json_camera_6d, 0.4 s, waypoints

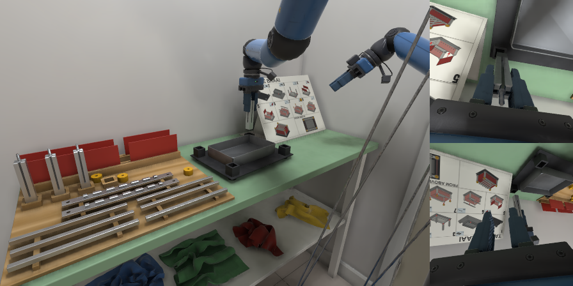R 449 -213 878, -67 57 47, -33 34 -88, 26. L 144 -143 959, 0 94 35, -79 21 -58, 26. Base. Camera 362, 0 -94 -35
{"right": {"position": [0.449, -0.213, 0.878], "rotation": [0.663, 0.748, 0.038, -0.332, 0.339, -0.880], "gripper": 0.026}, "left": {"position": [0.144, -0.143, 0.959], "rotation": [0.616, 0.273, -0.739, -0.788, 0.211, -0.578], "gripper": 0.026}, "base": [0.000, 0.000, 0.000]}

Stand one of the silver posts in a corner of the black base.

{"right": {"position": [0.449, -0.213, 0.877], "rotation": [0.663, 0.748, 0.039, -0.331, 0.340, -0.880], "gripper": 0.026}, "left": {"position": [0.148, -0.133, 0.965], "rotation": [0.615, 0.274, -0.739, -0.788, 0.214, -0.577], "gripper": 0.000}, "base": [0.000, 0.000, 0.000]}
